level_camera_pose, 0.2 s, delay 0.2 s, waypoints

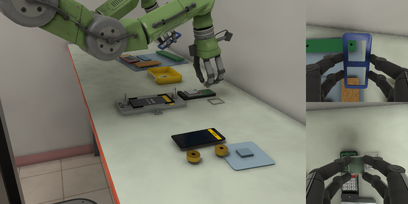R 190 288 826, 24 96 16, 34 7 -94, 17, tips 18 -16 146, 18 17 146, -18 17 147, -18 -19 147. L 70 238 1197, 44 85 29, 47 6 -88, 41, tips 18 28 146, 18 -30 146, -18 -30 146, -18 28 146. Base. Camera 353, 1 41 91, 100 -1 0
R548572456524596516534507406017t500500500i500500500m500500500r500500500 L518560549544585529547506412041t500500500i500500500m500500500r500500500 B500500500

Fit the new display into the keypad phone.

R547576463506599511535508407003t500509497i500486495m500486495r500515495 L517560549544585529547506412027t500473490i501541481m501542480r501462484
